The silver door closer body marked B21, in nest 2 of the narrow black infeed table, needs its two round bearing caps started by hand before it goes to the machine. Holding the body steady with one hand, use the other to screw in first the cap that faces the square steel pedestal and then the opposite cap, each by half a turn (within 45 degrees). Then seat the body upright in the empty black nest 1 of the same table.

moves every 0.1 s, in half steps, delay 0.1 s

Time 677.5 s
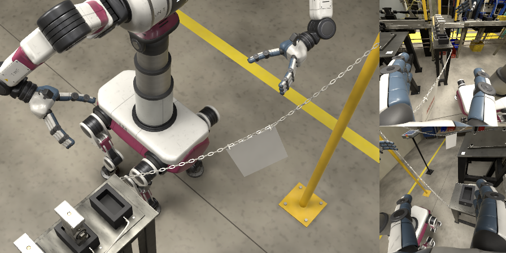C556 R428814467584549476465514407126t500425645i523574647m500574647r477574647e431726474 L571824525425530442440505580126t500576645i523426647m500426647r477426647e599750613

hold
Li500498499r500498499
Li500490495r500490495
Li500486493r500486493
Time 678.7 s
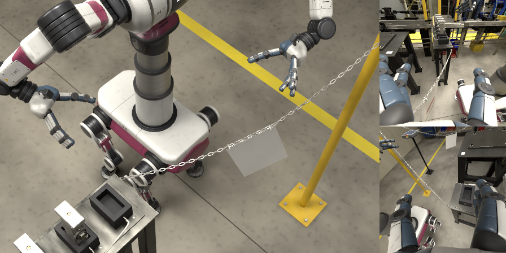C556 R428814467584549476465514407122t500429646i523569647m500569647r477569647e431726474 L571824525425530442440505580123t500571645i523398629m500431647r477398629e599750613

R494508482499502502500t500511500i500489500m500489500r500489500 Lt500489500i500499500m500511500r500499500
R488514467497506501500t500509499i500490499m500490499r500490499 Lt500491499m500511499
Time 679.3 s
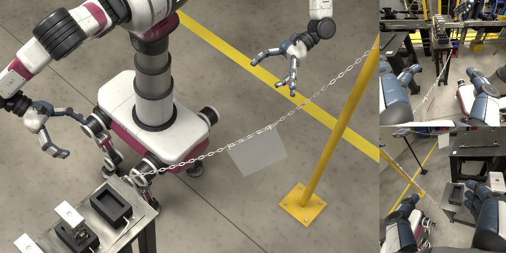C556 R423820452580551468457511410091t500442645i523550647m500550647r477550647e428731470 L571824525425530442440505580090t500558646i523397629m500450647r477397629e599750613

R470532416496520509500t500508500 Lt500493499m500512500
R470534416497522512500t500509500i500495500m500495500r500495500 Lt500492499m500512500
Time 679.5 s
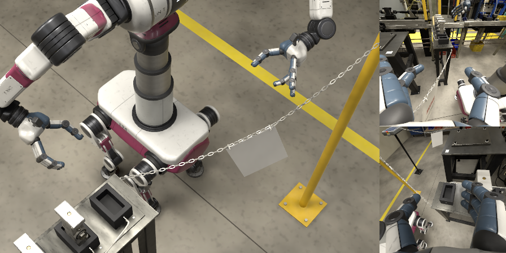C556 R419824442576553462451508413079t500446645i523542646m500542646r477542646e427733468 L571824525425530442440505580080t500554645i523397629m500457647r477397629e599750613

R471534417500524515500t500510499i500498500m500498500r500498500e499514491 Lt500491500m500512500
R473532420500524515500t500510499i500499500m500499500r500499500 Lt500491500m500512500
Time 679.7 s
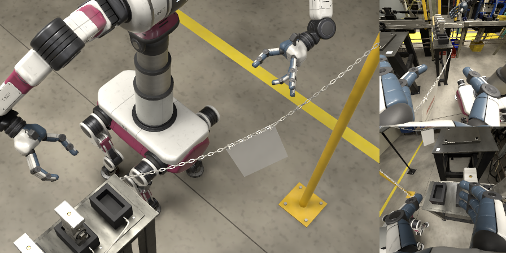C556 R416828433570557457444506417073t500450645i523541646m500541646r477541646e427735467 L571824525425530442440505580069t500550645i523397629m500464647r477397629e599750613

R475526429500522515500t500503500i500496500m500496500r500496500 Lt500491500m500512500
R478522443501520513500t500513499i500491499m500491499r500491499 Lt500491500m500506500
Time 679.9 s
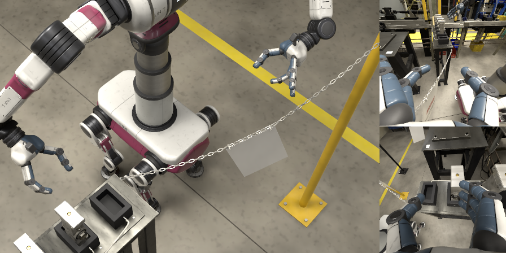C556 R413832424562561451437502423067t500455645i523539646m500539646r477539646e428737466 L571824525425530442440505580054t500544645i523397629m500472647r477397629e599750613

R485516462501514509500t500501500i500499500m500499500r500499500 Lt500490500m500505500
R493508480t500513499i500496500m500496500r500496500 Lt500488500m500504500
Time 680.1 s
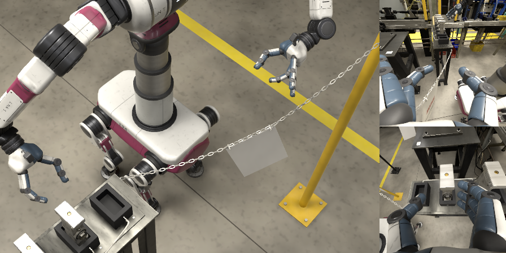C556 R411833420559562449433501425059t500459645i523536646m500536646r477536646e428738465 L571824525425530442440505580048t500539645i523397629m500474647r477397629e599750613

R497502490498504504500t500499501i500505501m500505501r500505501 Lt500488500
Rt500499500 Lt500488500
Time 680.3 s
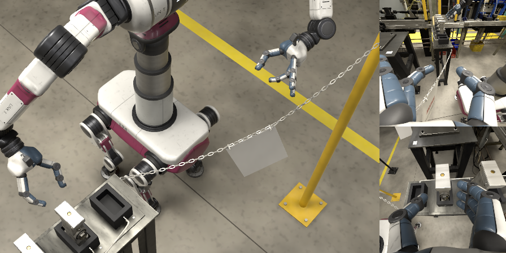C556 R411833419558563448433500426056t500463645i523536646m500536646r477536646e429738465 L571824525425530442440505580040t500534645i523397629m500476647r477397629e599750613

Ri500504500m500504500r500504500 Lt500496499m500508498
Lt500487496i500503503m500522492r500503503
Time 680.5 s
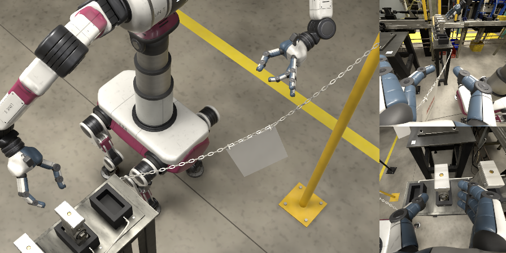C556 R411833419557563447433500426062t500460645i523539647m500539647r477539647e429738465 L571824525425530442440505580033t500529645i523397629m500478646r477397629e599750613

Rt500501500i500499500m500499500r500499500 Lt500497499i500501500m500502499r500501500
R503504499i500499500m500499500r500499500 Lt500490498i500502502m500508497r500502502
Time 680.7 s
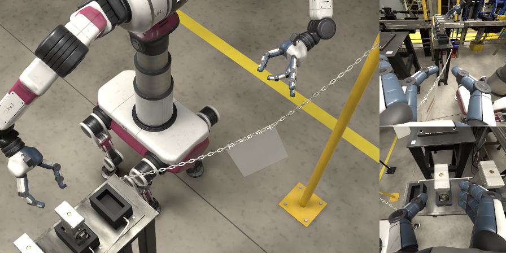C556 R411833419557563447432500426063t500459645i523540647m500540647r477540647e429738465 L571824525425530442440505580016t500524643i523399631m500490642r477399631e599750613

R506508496t500511499i500494500m500494500r500494500 Lt500501502i500498498m500487504r500498498
R513516488501500498500t500504500i500496500m500496500r500496500
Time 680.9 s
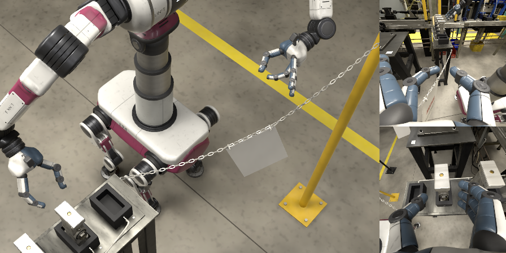C556 R412834419557563447432500426056t500463645i523537647m500537647r477537647e429738465 L571824525425530442440505580020t500522644i523398629m500484644r477398629e599750613

R524528478t500510499i500495500m500495500r500495500
R532536470t500519495i500489498m500489498r500489498
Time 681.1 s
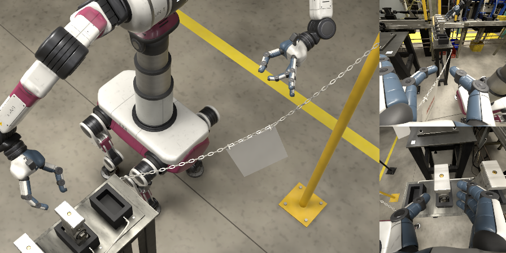C556 R414837417558563448433501426053t500465645i523536647m500536647r477536647e429740464 L571824525425530442440505580028t500524645i523399631m500479646r477399631e599750613

R535538467t500500501i500499500m500499500r500499500
R534538469t500500501i500495500m500495500r500495500 Li500497497r500497497
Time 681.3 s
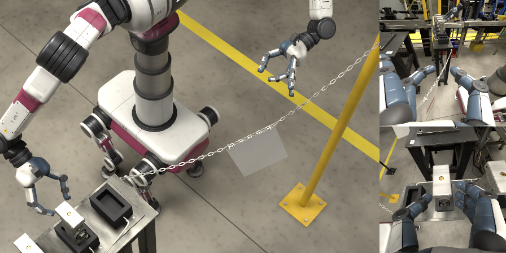C556 R418841413558563448433501426040t500474643i523530646m500531646r477530646e430742463 L571824525425530442440505580030t500525645i523399631m500477646r477399631e599750613

R534538471t500494502i500496501m500501501r500496501
R527528476i500496500r500496500
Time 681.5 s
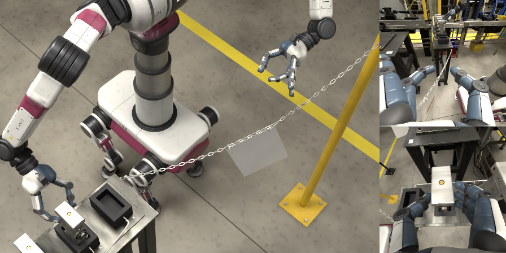C556 R422845410558563448433501426044t500469645i523530646m500531646r477530646e430745461 L571824525425530442440505580030t500525645i523399631m500477646r477399631e599750613

R517516485i500495500r500495500
R507508492i500495500r500495500
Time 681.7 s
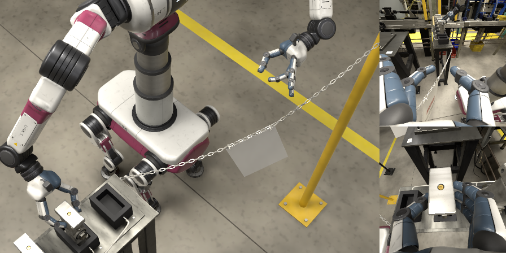C556 R424847408558563448433501426045t500469645i523527647m500531647r477527646e430746461 L571824525425530442440505580030t500525645i523399631m500477646r477399631e599750613

hold
Rt500501500i500499500m500499500r500500499
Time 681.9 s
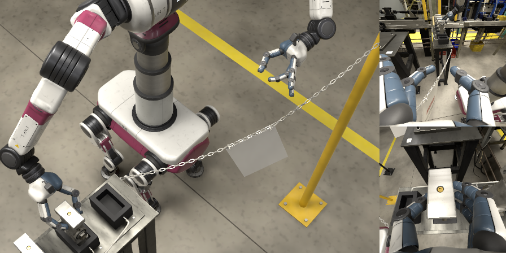C556 R424848407558563448432501426046t500468645i523525647m500531647r477525647e430746460 L571824525425530442440505580030t500525645i523399631m500477646r477399631e599750613

Rt500515496i500494498m500492498r500494498
Rt500528490i500488496m500485496r500488496
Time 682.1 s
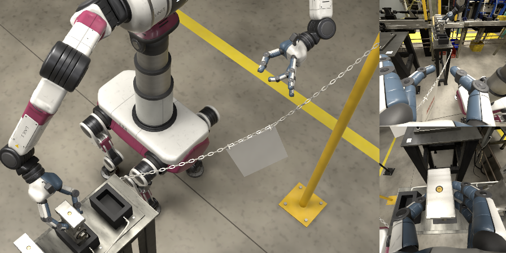C556 R424848407558563448432500426043t500469645i523525647m500530647r477525646e430746461 L571824525425530442440505580030t500525645i523399631m500477646r477399631e599750613

R502496501t500534486i500482494m500481495r500482495
R499490502i500481493m500486496r500481494 L498500499
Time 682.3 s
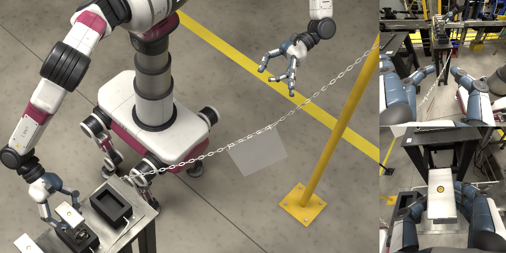C556 R424848408558563448432501426035t500473644i523526646m500525645r477525646e431746461 L571824525425530442440505580030t500525645i523399631m500477646r477399631e599750613

R500476500t500532486i500479493m500485496r500479493 L492504494504496502500
R500456500 L483506489507492503500
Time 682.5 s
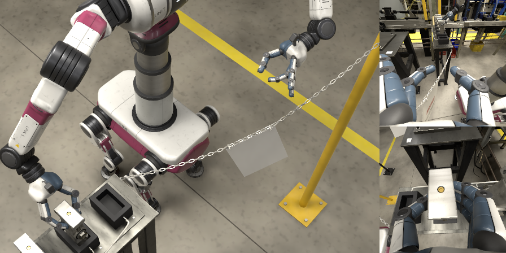C556 R424845407558563448432501426035t500473644i523525646m500525645r477525646e431745461 L570825524425530441439503579030t500525645i523399631m500477646r477399631e599750613

R501444503 L473510482510486506500
R501438503 L460514475513482510500
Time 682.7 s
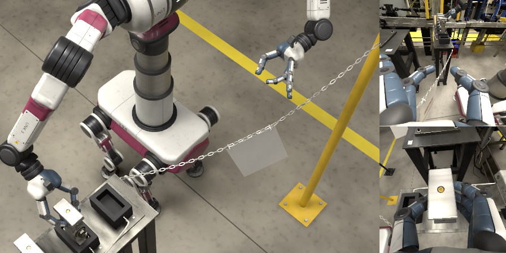C556 R424840408558563448432500426035t500473644i523525646m500525645r477525646e433741463 L567825522427531439436499577030t500525645i523399631m500477646r477399631e598750612

R506440507500494500500 L451520467516478513500
R516446513498488499500 L445522460518476518500
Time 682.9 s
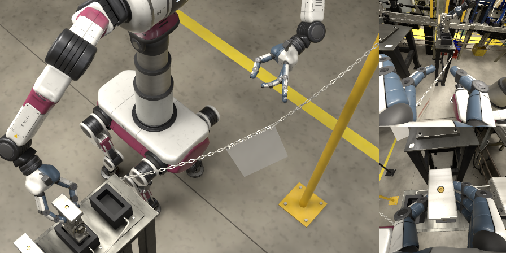C556 R425834408558563449434500425035t500473644i523525646m500525645r477525646e436737465 L562827518431531435430492571030t500525645i523399631m500477646r477399631e598751610

R535458525498478499500 L441524459520476525500
R559472541498464499500 L439524458520476530500
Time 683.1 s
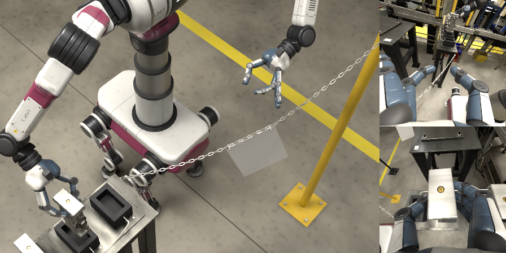C556 R428829411562562453439500420035t500473644i523525646m500525645r477525646e438734467 L556830513434530432425480564030t500525645i523399631m500477646r477399631e599754607

R580484557498452499500 L440526456520478536500e507552468
R599492569497440497500 L440526456518480540500e504560463
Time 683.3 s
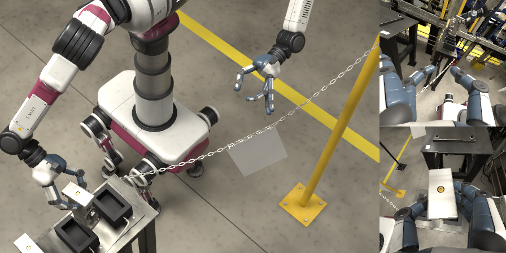C556 R437828417569562463454499411035t500473644i523525646m500525645r477525646e441733468 L549833508435527428424465555030t500525645i523399631m500477646r477399631e600760604

R611498576497434497500 L440528456519482544500
R615498578499430497500 L440526456521486550500
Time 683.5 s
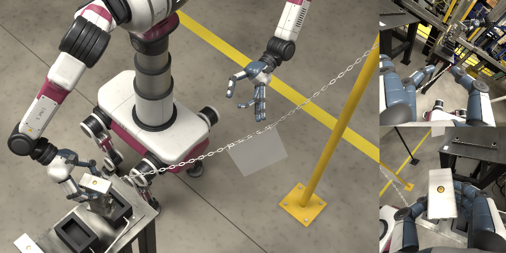C556 R449828425577561480477498403035t500473644i523525646m500525645r477525646e446732469 L543836503436521426428450547030t500525645i523399631m500477646r477399631e600767599

R616498580498430499500e556496512 L441526454522488552500
R618498581497430497500e560496516 L441526454522490552500
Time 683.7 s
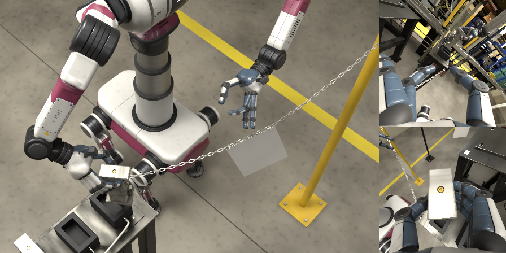C556 R462828434579561500502498400035t500473644i523525646m500525645r477525646e452732470 L536838498436515425438433540030t500525645i523399631m500477646r477399631e599774593

R618498581497428497500e570500520 L441522454519490544500
R618498581498428499500e578502526 L444518451515492537500
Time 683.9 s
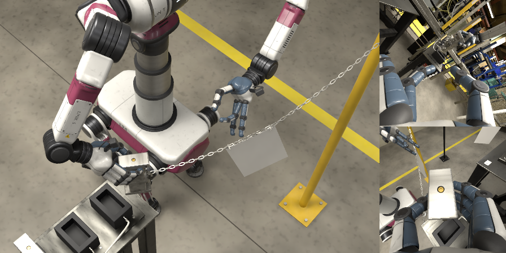C556 R474828444577560520528496404035t500473644i523525646m500525645r477525646e460731473 L529841493436510424449420532030t500525645i523399631m500477646r477399631e596781588

R615496578498432499500 L452514454513494527500
R609496573499438497500 L460508460508496516500
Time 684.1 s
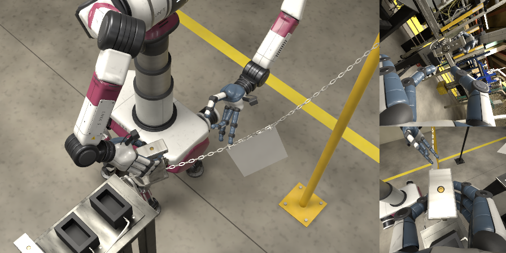C556 R487828452569561539552496415035t500473644i523525646m500525645r477525646e469732476 L524842488436507423458414527030t500525645i523399631m500477646r477399631e594785583

R590498561499448497500 L468504467503496508500
R568496545499460497500 L475502472
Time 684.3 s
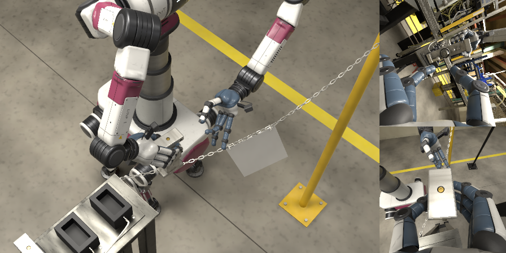C556 R497828460560561552568495427035t500473644i523525646m500525645r477525646e477733480 L520843484437506423461412526030t500525645i523399631m500477646r477399631e591788580

R544498529499474497500 L482500480
R522498515499488497500 L489500489
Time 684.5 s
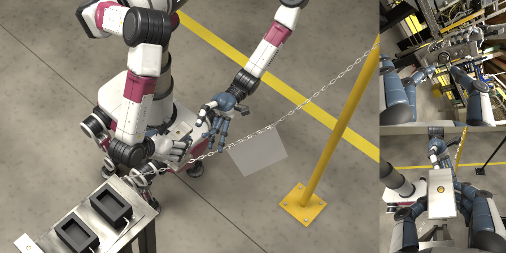C556 R502828463555561557575494434035t500473644i523525646m500525645r477525646e480733482 L518843482437506422460412525030t500525645i523399631m500477646r477399631e590789578

R508496506500496500500 L496500494
R501496503500498500500
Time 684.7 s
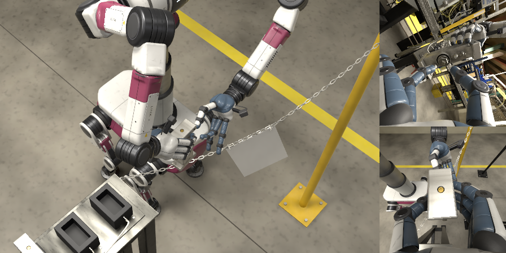C556 R503828464554561558576494436035t500473644i523525646m500525645r477525646e481733483 L518843481437506422460412525030t500525645i523399631m500477646r477399631e590789577

hold
hold
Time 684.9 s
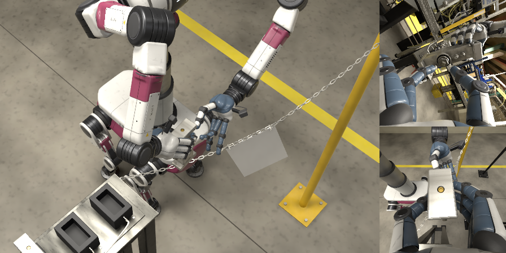C556 R503828464553561559577494436035t500473644i523525646m500525645r477525646e481733483 L518843481437506422460412525030t500525645i523399631m500477646r477399631e590790577

hold
L496500498
L492500494
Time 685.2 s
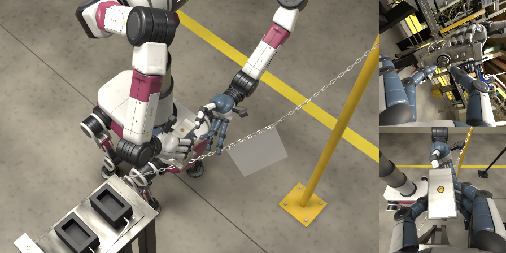C556 R503828464554561559577494436035t500473644i523525646m500525645r477525646e481733483 L518843481437506422460412525030t500525645i523399631m500477646r477399631e589790577

L485500489500498500500
L479502483501498503500
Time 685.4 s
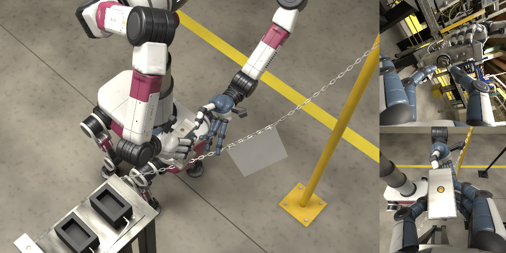C556 R503828464554561559577494436035t500473644i523525646m500525645r477525646e481733483 L517843480438506422460412525030t500525645i523399631m500477646r477399631e589790576

L478502480
L481502479500498500500t500495500i500498498m500504500r500498498
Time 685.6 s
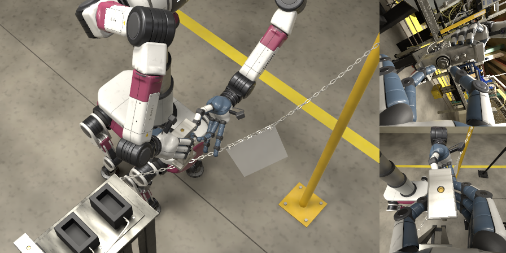C556 R503828464554561559577494436035t500473644i523525646m500525645r477525646e481733483 L514843478438505422461411525030t500525645i523399631m500477646r477399631e587792574

L487500484t500494500
L493500491m500504500
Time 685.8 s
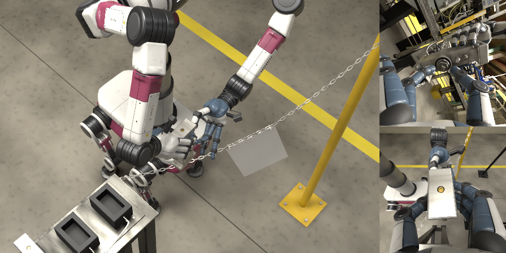C556 R503828464554561559577494436035t500473644i523525646m500525645r477525646e481733483 L512843475439506421461411524027t500523645i523400631m500478646r477400631e586793573

R500496500 L495500496t500494500m500504500
L498500499t500499500m500505500
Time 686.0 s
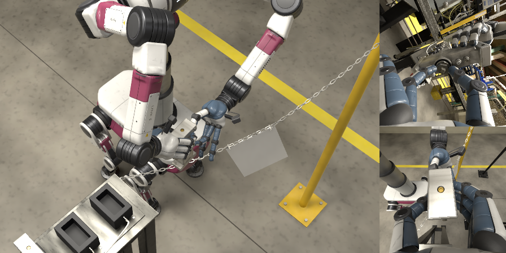C556 R503828464554561559577494436035t500473644i523525646m500525645r477525646e481733483 L512843475439506421461411524022t500520645i523400632m500480646r477400632e585793572

Lt500494498i500498498m500509497r500498498
Lt500481492i500501500m500527487r500501500
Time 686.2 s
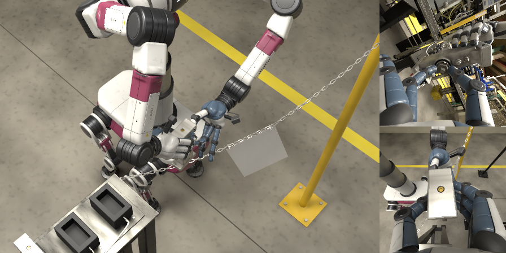C556 R503828464554561558577494436035t500473644i523525646m500525645r477525646e481733483 L512843474439506421461411524021t500519646i523400632m500481647r477400632e585793572

L500500500499500497500t500470484i500503503m500541474r500503503
L500500500493500491500t500467481i500505504m500544470r500505504
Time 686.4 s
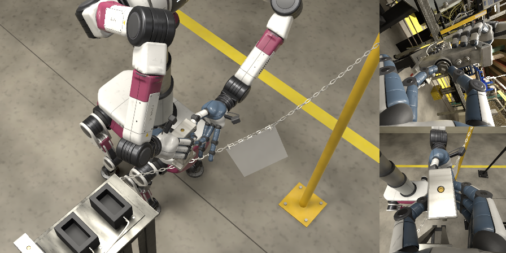C556 R503828464554561559577494436035t500473644i523525646m500525645r477525646e481733483 L512843475439506421460411525018t500519645i523402633m500483646r477402633e585793572

L499500502484500481500t500466480i500505504m500544470r500505504e496496494
L497502501467502458500t500466481i500505504m500544471r500506504
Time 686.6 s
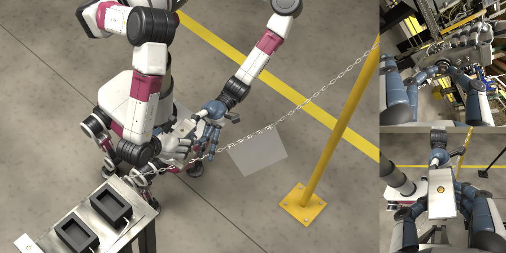C556 R503828464554561559577494436035t500473644i523525646m500525645r477525646e481734482 L512843474439505421457414528017t500519645i523405636m500483645r477405636e585793572

L497502501452502439500i500505504
L498502499443500429500t500467481r500504502
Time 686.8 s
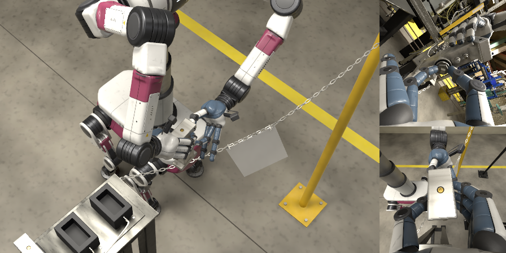C556 R503828464554561559577494436035t500473644i523525646m500525645r477525646e481733482 L512843475439505421443428540017t500518645i523408638m500483645r477409638e585793572

L499500502440500426500r500505503
L499500502438500425500r500506504
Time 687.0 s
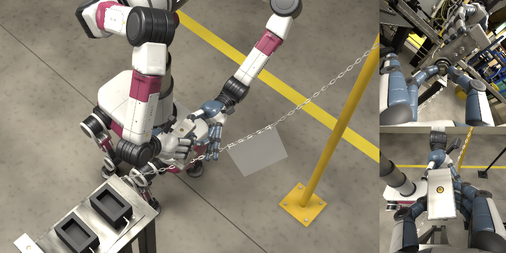C556 R503828464554561559577493436035t500473644i523525646m500525645r477525646e481733482 L512844475440503420427456553017t500518645i523411640m500483645r477411639e585793572

L500502500438500425500r500507504
L498502499440500426500
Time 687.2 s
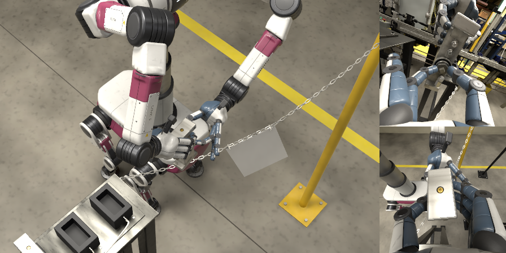C556 R503828464554561559577493437035t500473644i523524646m500525645r477525646e481733482 L512844475441501420420490559017t500518645i523412641m500483645r477414642e584794572

R500498500502502501500 L500500500444500432500t500475487i500499500m500536480r500501500
L500500500459500448500t500491497m500514496r500497499
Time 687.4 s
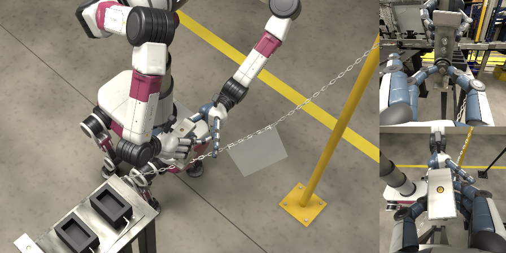C556 R503828464554561559577493437035t500473644i523524646m500525645r477525646e481733482 L512844475441500419422524558017t500518644i523412641m500483646r477418644e584794571

L498500499474500468500t500501500m500499500r500496498
L497500501487500484500t500502500m500498500
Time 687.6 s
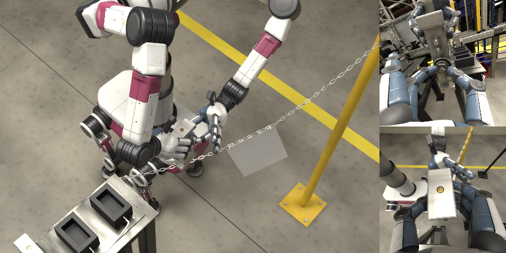C556 R503828464554560559577493436035t500473644i523525646m500525645r477525646e481733482 L512844474440499420428544553018t500518645i523412641m500482646r477415642e584794571

L499500502497500497500t500504500m500498499
L500500500508500512500t500504500m500499499r500497498e500494500
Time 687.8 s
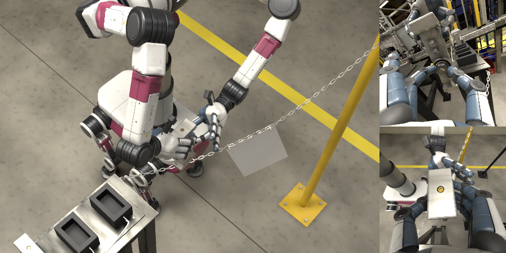C556 R503828464554560559577494436035t500473644i523525646m500525646r477525646e481734482 L512844475440499420430549552023t500519645i523412640m500479647r477417644e584795571

L500500500522500526500
L500498500540500549500
